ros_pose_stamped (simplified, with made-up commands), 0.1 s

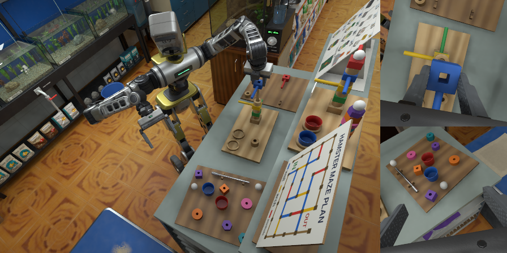R 434 -320 246, 77 0 -64, 0 -100 0, 110. L 489 184 294, -12 23 -96, 89 46 0, 39. Base. Camera 1071 -462 1010, -60 27 -75, 55 82 -16
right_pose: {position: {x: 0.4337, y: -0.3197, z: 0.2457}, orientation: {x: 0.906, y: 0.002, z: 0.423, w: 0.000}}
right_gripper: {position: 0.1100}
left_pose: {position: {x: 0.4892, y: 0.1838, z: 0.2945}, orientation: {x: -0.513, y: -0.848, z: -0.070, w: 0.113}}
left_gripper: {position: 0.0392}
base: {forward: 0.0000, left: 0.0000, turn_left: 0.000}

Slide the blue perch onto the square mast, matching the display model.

right_pose: {position: {x: 0.4338, y: -0.3200, z: 0.2455}, orientation: {x: 0.906, y: 0.002, z: 0.423, w: 0.000}}
left_pose: {position: {x: 0.4865, y: 0.1889, z: 0.2868}, orientation: {x: -0.513, y: -0.848, z: -0.070, w: 0.114}}
left_gripper: {position: 0.0292}
base: {forward: -0.0001, left: -0.0001, turn_left: 0.000}
